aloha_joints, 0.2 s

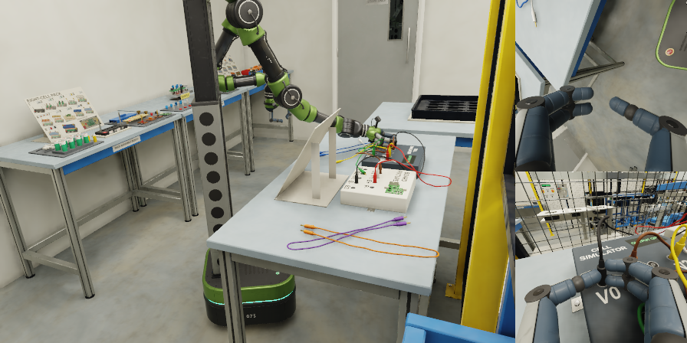R joints -18 20 43 -118 -29 -137, 706 -196 932, 64 -73 -21, -75 -67 4, 4, tips 0 -9 126, 12 13 131, -12 12 131. L joints 0 -43 136 0 -101 0, 258 220 965, 54 -1 -84, -84 0 -54, 20, tips 0 19 130, 12 -18 131, -12 -18 131. Torso joints 769. Base. Camera 74 -1888 1505, 1 93 -36, 100 -4 -7
[-0.006, -0.749, 2.375, 0.002, -1.757, 0.001, 0.16, 0.000, 0.019, 0.130, 0.012, -0.018, 0.131, -0.012, -0.018, 0.131, -0.319, 0.350, 0.751, -2.057, -0.512, -2.394, 0.03, 0.000, -0.009, 0.126, 0.012, 0.013, 0.131, -0.012, 0.012, 0.131, 0.769, 0.000, 0.000, 0.000]

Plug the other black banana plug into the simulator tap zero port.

[-0.007, -0.749, 2.376, 0.002, -1.756, 0.002, 0.16, 0.000, 0.020, 0.130, 0.012, -0.018, 0.131, -0.012, -0.018, 0.131, -0.318, 0.342, 0.765, -2.056, -0.512, -2.400, 0.00, 0.000, 0.003, 0.118, 0.012, 0.000, 0.124, -0.012, -0.001, 0.123, 0.769, 0.000, 0.000, 0.000]
